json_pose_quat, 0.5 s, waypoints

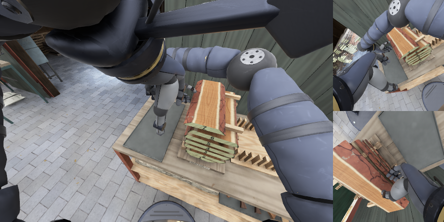R 569 -118 1166, -11 -93 -35, 5 35 -94, 44, tips 15 17 124, 21 77 125, 4 76 125, -12 77 122, -27 79 109. L 295 -4 1330, 0 0 -100, -93 36 0, 73, tips 15 -3 125, 24 -91 125, 6 -90 125, -10 -40 66, -21 -39 59. Base. Head 0 45. Camera 132 1 1499, 71 0 -71, 0 -100 0
{"right": {"position": [0.569, -0.118, 1.166], "rotation": [0.034, -0.051, -0.821, 0.567], "gripper": 0.044, "thumb": [0.015, 0.017, 0.124], "index": [0.021, 0.077, 0.125], "middle": [0.004, 0.076, 0.125], "ring": [-0.012, 0.077, 0.122], "little": [-0.027, 0.079, 0.109]}, "left": {"position": [0.295, -0.004, 1.330], "rotation": [0.001, 0.567, -0.824, 0.002], "gripper": 0.073, "thumb": [0.015, -0.003, 0.125], "index": [0.024, -0.091, 0.125], "middle": [0.006, -0.090, 0.125], "ring": [-0.010, -0.040, 0.066], "little": [-0.021, -0.039, 0.059]}, "base": [0.000, 0.000, 0.000], "head": [0.001, 0.786]}

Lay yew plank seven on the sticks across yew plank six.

{"right": {"position": [0.568, -0.116, 1.179], "rotation": [0.092, -0.148, -0.834, 0.523], "index": [0.021, 0.076, 0.125], "middle": [0.004, 0.075, 0.125], "ring": [-0.012, 0.076, 0.122], "little": [-0.027, 0.078, 0.109]}, "left": {"position": [0.295, -0.005, 1.331], "gripper": 0.072, "index": [0.024, -0.090, 0.125], "middle": [0.006, -0.091, 0.125]}}
